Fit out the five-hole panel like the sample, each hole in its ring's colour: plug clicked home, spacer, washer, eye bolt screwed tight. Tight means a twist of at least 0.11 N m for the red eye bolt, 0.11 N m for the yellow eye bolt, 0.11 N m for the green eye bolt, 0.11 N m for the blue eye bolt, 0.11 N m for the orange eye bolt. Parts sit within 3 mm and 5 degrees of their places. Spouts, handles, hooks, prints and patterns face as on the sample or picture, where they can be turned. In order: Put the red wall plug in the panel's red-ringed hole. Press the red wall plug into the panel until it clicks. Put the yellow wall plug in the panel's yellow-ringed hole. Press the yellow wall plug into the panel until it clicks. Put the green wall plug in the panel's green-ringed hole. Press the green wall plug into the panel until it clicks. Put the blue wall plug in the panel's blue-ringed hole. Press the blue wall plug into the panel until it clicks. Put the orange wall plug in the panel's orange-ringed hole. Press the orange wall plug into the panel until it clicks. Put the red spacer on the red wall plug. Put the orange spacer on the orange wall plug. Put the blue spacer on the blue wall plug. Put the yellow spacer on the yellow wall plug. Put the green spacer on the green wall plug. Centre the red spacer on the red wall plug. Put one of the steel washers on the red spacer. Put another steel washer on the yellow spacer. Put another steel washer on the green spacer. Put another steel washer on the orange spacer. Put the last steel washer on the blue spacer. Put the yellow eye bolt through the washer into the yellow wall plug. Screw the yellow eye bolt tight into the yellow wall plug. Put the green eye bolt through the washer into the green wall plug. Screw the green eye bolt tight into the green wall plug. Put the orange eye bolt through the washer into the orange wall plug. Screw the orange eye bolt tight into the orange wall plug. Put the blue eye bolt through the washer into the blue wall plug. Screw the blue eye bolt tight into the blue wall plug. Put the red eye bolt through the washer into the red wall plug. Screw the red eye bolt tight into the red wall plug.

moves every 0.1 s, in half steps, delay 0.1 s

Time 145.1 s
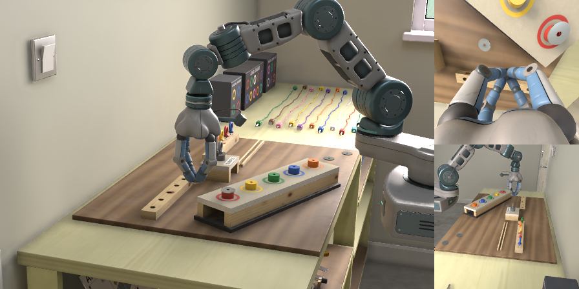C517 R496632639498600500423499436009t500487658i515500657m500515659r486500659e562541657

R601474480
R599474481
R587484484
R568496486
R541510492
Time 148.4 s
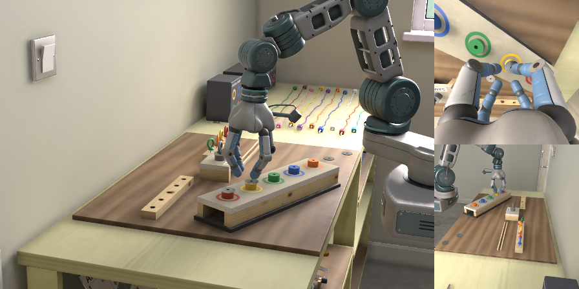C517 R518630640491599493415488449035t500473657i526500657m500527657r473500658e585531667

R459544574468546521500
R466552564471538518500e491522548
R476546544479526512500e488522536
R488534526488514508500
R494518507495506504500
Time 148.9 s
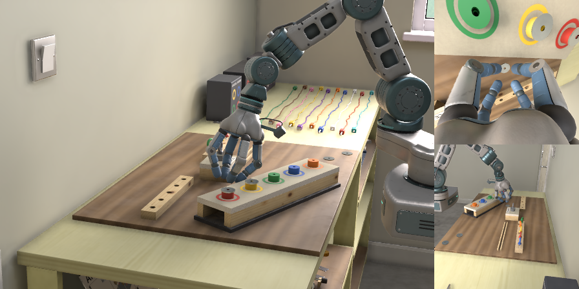C517 R509641656471593477407467485035t500473657i526500657m500527657r473500658e583535677

R499506503
hold
hold
R488502492
R476506487
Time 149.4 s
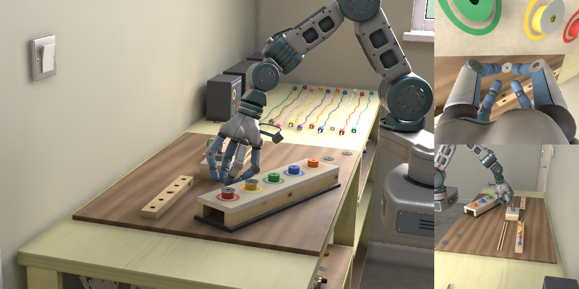C517 R508642657469592476407466487035t500473657i526500657m500527657r473500658e582536677

R465512481
R460516481
R474520488
R489520496
R495514504499500498500
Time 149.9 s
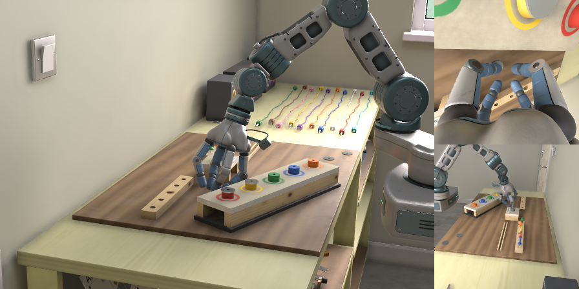C517 R500646652470592476407466487035t500473657i526500657m500527657r473500658e574540675

R493508510503500497500
R491504513505500496500
R491504515505500496500
R496504511503500497500
R500502504
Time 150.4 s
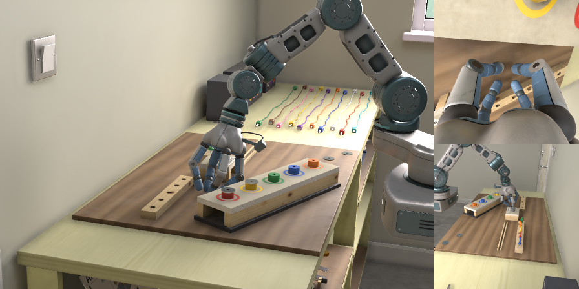C517 R499648655473594478406470486033t500475657i526500657m500527657r473500658e571541675

Rt500498501
hold
R500502500
R500500500
R500494500501502497500t500497502
R503486501506504493500
R507482501510506484500t500499500
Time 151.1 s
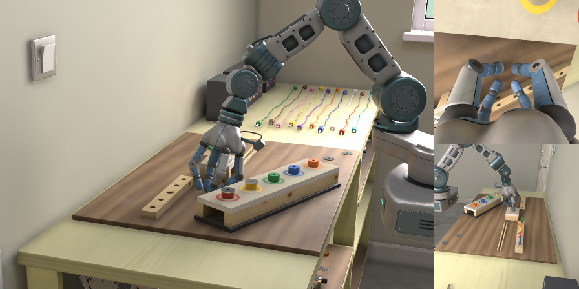C517 R499647656475595480405472487035t500473658i526500657m500527657r473500658e571540675

R512484501516508477500t500501499
R512490503522512470500
R514496502523512469500
R512498501518510476500
R507498501511506486500
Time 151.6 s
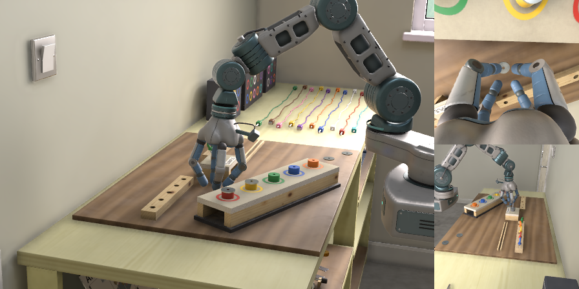C517 R503644657497600498400497494035t500473657i526500657m500527657r473500658e565541667

hold
hold
hold
R501516497
R502530495
